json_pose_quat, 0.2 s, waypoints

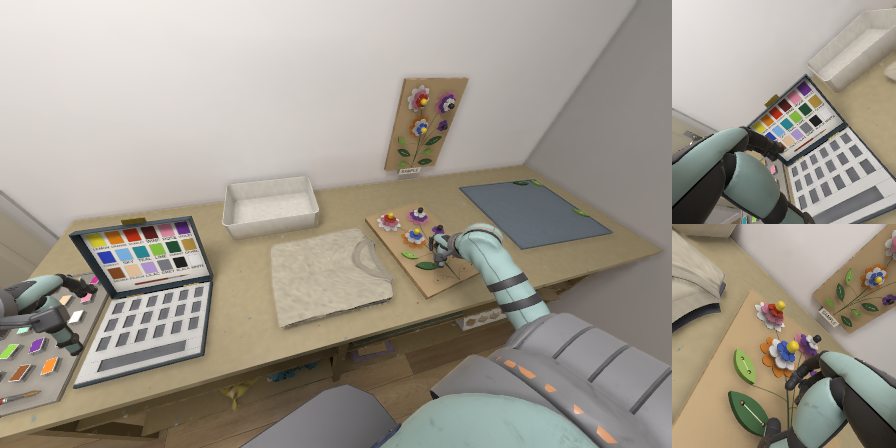R 314 -529 69, 0 0 -100, 87 -49 0, 22, tips 13 15 91, 14 63 92, 6 38 57. L 419 206 253, 0 0 -100, -100 0 0, 81, tips 13 10 103, 18 -89 104, 3 -90 105. Base. Head -30 40. Camera 113 -43 607, 60 -38 -70, -50 -87 5
{"right": {"position": [0.314, -0.529, 0.069], "rotation": [0.002, 0.864, 0.503, -0.001], "gripper": 0.022, "thumb": [0.013, 0.015, 0.091], "index": [0.014, 0.063, 0.092], "middle": [0.006, 0.038, 0.057]}, "left": {"position": [0.419, 0.206, 0.253], "rotation": [0.001, 0.707, -0.707, -0.001], "gripper": 0.081, "thumb": [0.013, 0.010, 0.103], "index": [0.018, -0.089, 0.104], "middle": [0.003, -0.090, 0.105]}, "base": [0.000, 0.000, 0.000], "head": [-0.522, 0.699]}

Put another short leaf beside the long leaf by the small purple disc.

{"right": {"position": [0.311, -0.542, 0.091], "middle": [0.006, 0.037, 0.061]}}
